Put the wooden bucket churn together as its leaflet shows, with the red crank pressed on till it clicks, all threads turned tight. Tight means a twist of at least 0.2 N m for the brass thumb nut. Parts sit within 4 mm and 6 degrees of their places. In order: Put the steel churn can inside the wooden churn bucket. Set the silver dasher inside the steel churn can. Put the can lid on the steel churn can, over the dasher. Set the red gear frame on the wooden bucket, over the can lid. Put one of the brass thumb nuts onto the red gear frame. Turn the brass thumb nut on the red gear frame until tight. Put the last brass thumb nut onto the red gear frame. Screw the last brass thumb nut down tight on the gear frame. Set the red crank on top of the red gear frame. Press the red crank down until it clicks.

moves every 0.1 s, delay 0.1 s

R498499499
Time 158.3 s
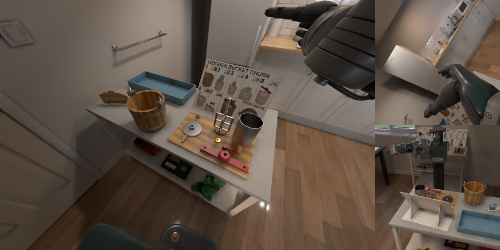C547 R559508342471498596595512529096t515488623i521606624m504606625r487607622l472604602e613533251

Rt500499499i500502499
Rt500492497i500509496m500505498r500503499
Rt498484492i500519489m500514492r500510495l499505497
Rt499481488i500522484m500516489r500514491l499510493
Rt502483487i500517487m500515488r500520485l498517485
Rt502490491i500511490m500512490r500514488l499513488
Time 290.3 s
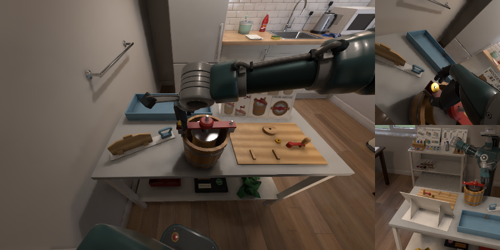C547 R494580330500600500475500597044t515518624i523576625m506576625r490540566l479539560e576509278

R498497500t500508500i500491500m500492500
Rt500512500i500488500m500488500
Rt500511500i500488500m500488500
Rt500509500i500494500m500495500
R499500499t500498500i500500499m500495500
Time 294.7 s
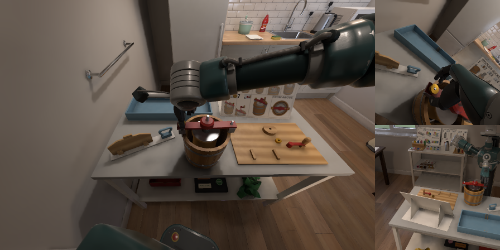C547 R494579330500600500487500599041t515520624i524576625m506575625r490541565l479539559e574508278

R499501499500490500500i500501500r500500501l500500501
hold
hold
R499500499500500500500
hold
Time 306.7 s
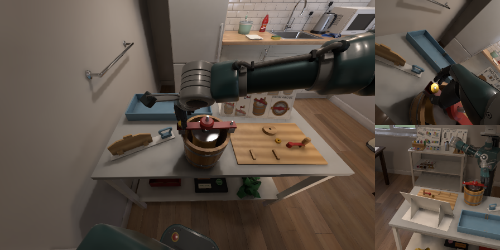C547 R495579330500600500475500597026t515526624i524567626m506567625r490540566l479539560e577510278

Rt500499500i500498500m500498500
Rt501514495i499492497m500494497r500500498l500500499
Rt503529488i498484494m499486493r500500497l501500497
Rt504537483i497480492m499483491
Rt505537483i496480492m499483492r500500497l501501497
Ri497482493m500483492r500500497l501500497
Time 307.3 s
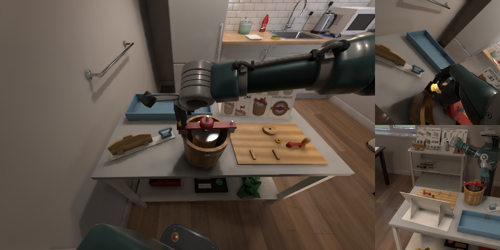C547 R494579330500600500475500597009t515536622i524559624m506562624r490540564l479539557e577510278

Rt505529485i497484494
Rt504527487i498486495m500485493r500500497l500500498
Rt503522490i497489496m499488494l500500498
R498503499499507499500t502517493i498492497m499491496r500501497l500500498
R499503499499514499500t502512495i498495498m499493497r500501497l500501498e486491502
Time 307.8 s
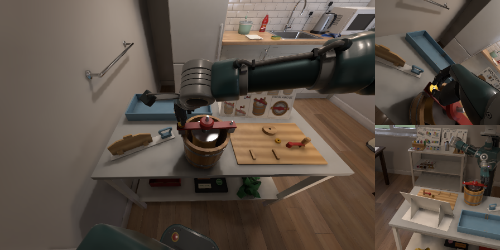C547 R495578330500600501475499597008t515536622i524558624m507561624r490540560l479540554e577510278

R499503499500517499500t502509497i498496499m499494498
R500503499500517499500t503507498i499498499m499495498r500501498l500501499
R500503499500511500500t504506498m500496498l500501499
Rt505507498m500495498r500501499
Rt505511497i499497499m500494497r499502499
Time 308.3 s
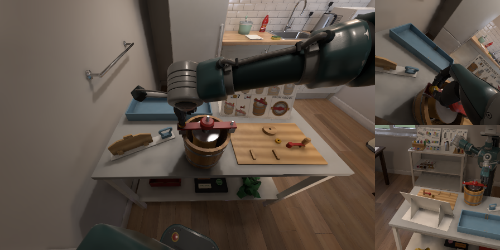C547 R495579330499600501500499600009t511535622i524558624m506561624r490541556l478541551e571506279

Rt506515495i498494498m499492496
R499500499500500500500t506518494i498493498m499490496
hold
hold
hold
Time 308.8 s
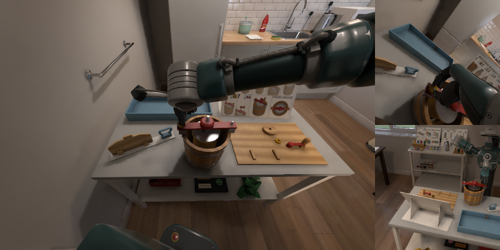C547 R494578330499600501500499600009t511535623i523558624m506561625r490543556l478541551e571506278

Rt506517493
Rt506511496i499497499m500495497r500499501l500500501
Rt505496500i500508501m500505500r500498504l501499504
Rt504484502i501517502m500514501r500499506l501498507
Rt504480502i501520501m500516501r500498508
Rt503479502i501515501l500499504
R498500500t501490500i500506500
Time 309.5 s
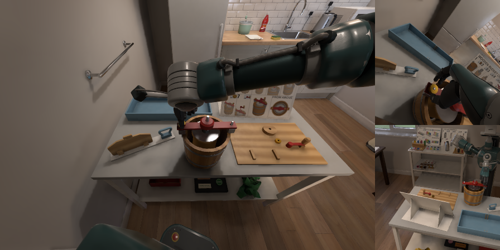C547 R495579330499600501500499600040t515520624i524575625m506575625r490541563l479539558e571506278

Rt500498500i500501500r500500502l500500502
hold
Ri500499500
Rt500501500
Rt500501500
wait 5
R499502499499493499500t500502500i500498500m500499500
R499505498499486499500t500507499i500496499m500497499r500500498l501500498
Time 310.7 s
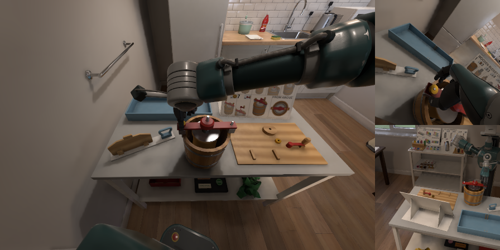C547 R494579330500600500496500600046t515516624i524577626m506578625r490540566l478539560e571506279

R500504499500483500500t500501500i500499500m500499500r501500500l501500500
R500502499500484500500i500501500
R499501499500490500500r500500501
R498500499
hold
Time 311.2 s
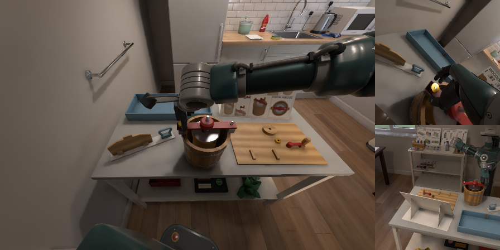C547 R495580330500600500475500597043t515518624i524576625m506576625r490540566l479539560e577510279

hold
hold
R499498500
R499497500
R498497500
hold
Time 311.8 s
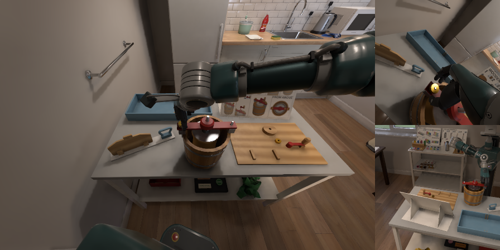C547 R495579330500600500475500597044t515518624i524576625m506576625r490540566l479539560e577510278

hold
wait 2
Rt500506500i500494500m500494500
Rt500511500i500489500m500489500
Rt500512500i500488500m500488500
Rt500511500i500489500m500489500
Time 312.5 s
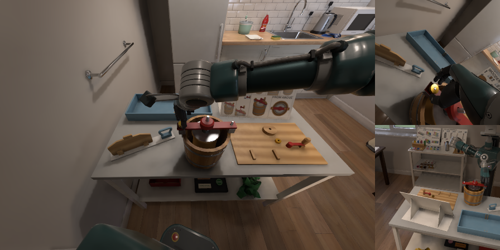C547 R494579330500600500475500597026t515526625i524567626m506567625r490540566l479539560e577510278

Rt501508498i499496499m500496499r500500499l500500499
R499500500t502522492i498492496m500492495r500500497l500500497
Rt504535483i497485493m500486491
Rt504536483i498484494m499485492r500500497
R499502500500504500500t504529486i498486495m499485493r500500497l501500498
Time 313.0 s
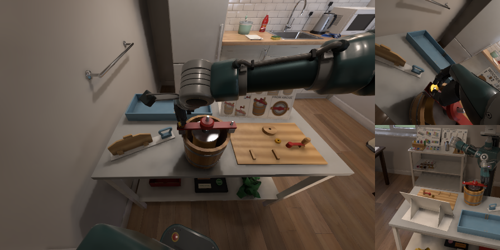C547 R494579330500600500475500597010t515536622i523560623m506562624r490540563l479539557e577510279

R499502500500510500500t504530485i498486495l501501498e490493500
R499502500500515499500t505531484m500485493r500500497l501501498
R500502499500518499500t505529486i498488496m500486494r500500497l500500498
R500502499500515499500t506526488i498490496m500487494l500500498
Rt506522490i499492497m500489495r500501497l500500498
